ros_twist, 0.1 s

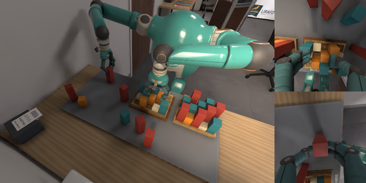R 386 -334 890, 0 0 -100, -100 -3 0, 33, tips 0 -25 145, 12 25 146, -12 25 146. L 475 35 926, -2 0 -100, 10 -100 -1, 54, tips 0 36 145, 12 -35 147, -12 -35 146. Base. Camera 900 151 1406, -61 -31 -73, -48 88 2

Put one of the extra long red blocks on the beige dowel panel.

right_twist: {linear: {x: 0.005, y: 0.007, z: 0.105}, angular: {x: 0.00, y: 0.00, z: 0.00}}
right_gripper: {position: 0.018}
right_thumb: {thumb_x: 0.000, thumb_y: 0.000, thumb_z: 0.000}
right_index: {index_x: 0.000, index_y: 0.000, index_z: 0.000}
right_middle: {middle_x: 0.000, middle_y: 0.000, middle_z: 0.000}
left_twist: {linear: {x: 0.206, y: 0.062, z: 0.034}, angular: {x: 0.00, y: -0.10, z: 0.06}}
left_gripper: {position: 0.055}
left_thumb: {thumb_x: 0.000, thumb_y: 0.000, thumb_z: 0.000}
left_index: {index_x: 0.000, index_y: 0.000, index_z: 0.000}
left_middle: {middle_x: 0.000, middle_y: 0.000, middle_z: 0.000}
cmd_vel: {linear: {x: 0.000, y: 0.000}, angular: {z: 0.00}}
